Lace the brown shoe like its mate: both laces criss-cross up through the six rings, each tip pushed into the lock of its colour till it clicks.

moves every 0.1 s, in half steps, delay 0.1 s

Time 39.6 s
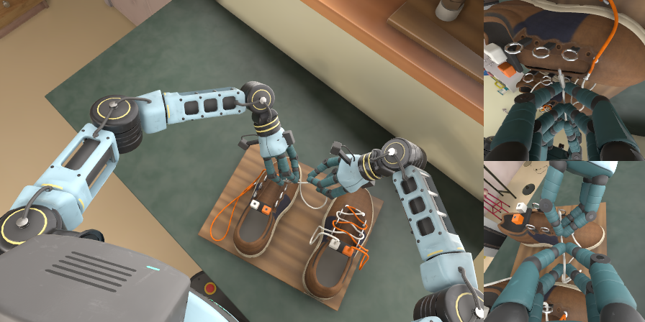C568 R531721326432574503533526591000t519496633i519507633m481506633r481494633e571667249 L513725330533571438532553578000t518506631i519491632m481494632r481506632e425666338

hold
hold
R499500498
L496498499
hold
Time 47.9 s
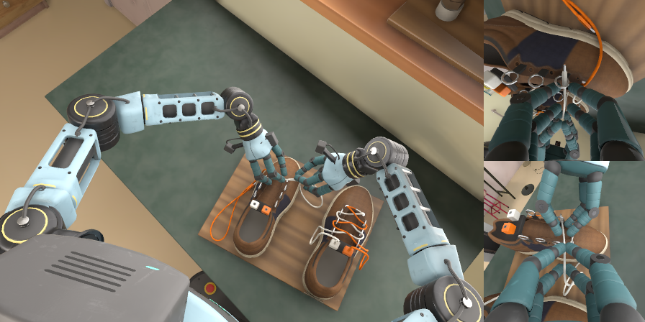C568 R524725329432574503533526591000t519496633i519507633m481506633r481494633e568669252 L506729333541574446527546584010t518513631i519487631m481488631r481513632e413667340

R496498499 L499498498
L501496498
R494500498 L501488502
R494500498 L502478507
L501472511502500501500
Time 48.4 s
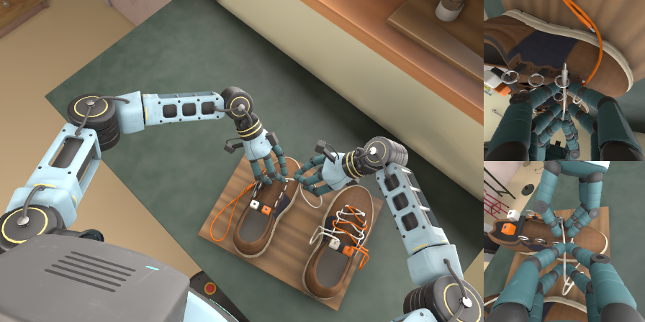C568 R523725329432574503533526591000t519496633i519507633m481506633r481494633e568669252 L506729333541574446527546584010t518513631i519487631m481487632r481513632e413667340

L497470512503502503500t500501500i500499500m500498499r500501499
L481478509508504508500t500502500i500498500r500502499
L463490507512506516500m500498500r500502500
L446502502517508523500
L436510500520512526500
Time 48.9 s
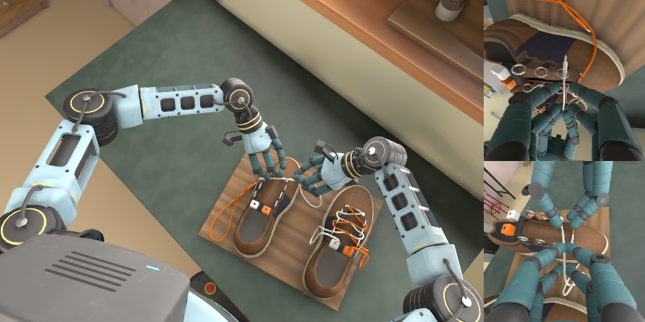C568 R523725329432574503533526591000t519496633i519507633m481506633r481494633e568669252 L504724336538577449527544586013t518515631i519485631m481486631r481514631e412663341

L438512500520512526500
L448510501517510521500
L463508500512506516500
hold
hold
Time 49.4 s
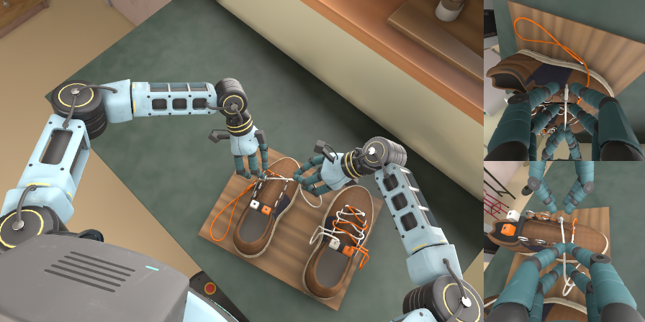C568 R523725329432574503533526591000t519496633i519507633m481506633r481494633e568669252 L493727337522588457526537589014t518515631i519485631m481485631r481515631e409658342

hold
hold
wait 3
L501500496
hold
hold
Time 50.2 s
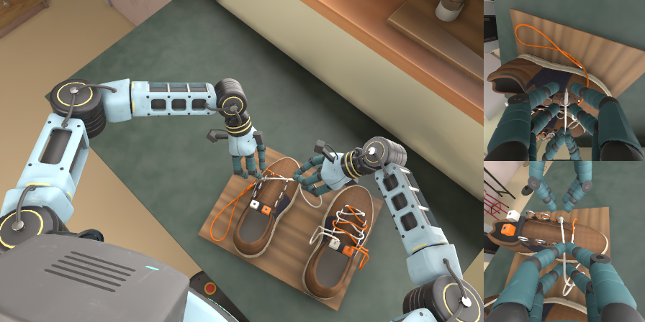C568 R523725329432574503533526591000t519496633i519507633m481506633r481494633e568669252 L492727337520589458526536589014t518515631i519485631m481485631r481515631e409658342

hold
L499498498
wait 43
L499502498t500498500i500502500m500502500r500498500
L499508498500502500500i500504499m500505499r500495499
L499514496t500498499m500505498r500495498
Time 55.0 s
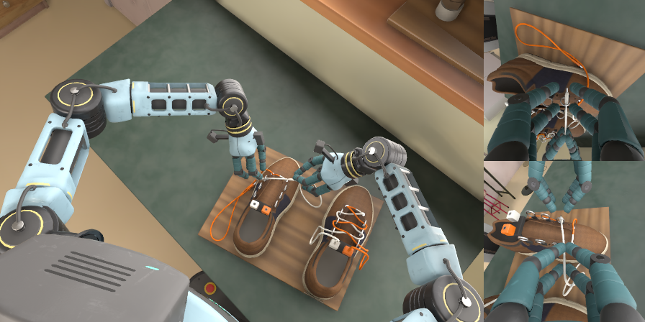C568 R523725329432574503533526591000t519496633i519507633m481506633r481494633e568669252 L492727336520589458526536589014t518515631i519485631m481485631r481515631e409658342

L499520496t500499500m500503499r500497499
L500522494500502500500i500499501m500498501r500501501
L498524493r500502501
L498522493m500498501
L496522493
